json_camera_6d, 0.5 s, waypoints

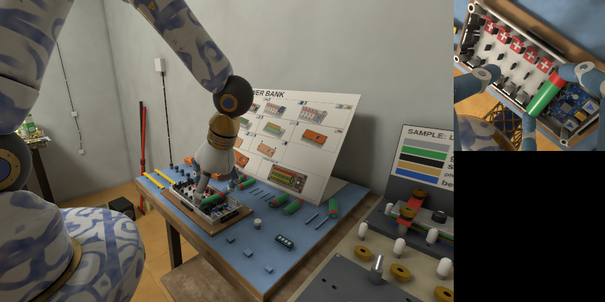R -49 98 542, -24 79 57, 61 58 -54, 71, tips 0 -43 145, 38 22 145, -38 21 145. Base. Camera 1184, -1 -94 -33
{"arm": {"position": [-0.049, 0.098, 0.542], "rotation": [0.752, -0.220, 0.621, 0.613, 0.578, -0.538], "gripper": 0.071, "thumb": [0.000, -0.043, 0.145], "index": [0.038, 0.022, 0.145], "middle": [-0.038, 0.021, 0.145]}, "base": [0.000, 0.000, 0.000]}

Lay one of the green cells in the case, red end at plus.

{"arm": {"position": [-0.049, 0.096, 0.542], "rotation": [0.753, -0.220, 0.621, 0.613, 0.579, -0.538], "gripper": 0.076, "thumb": [0.000, -0.050, 0.146], "index": [0.037, 0.025, 0.147], "middle": [-0.037, 0.025, 0.147]}, "base": [0.000, 0.000, 0.000]}
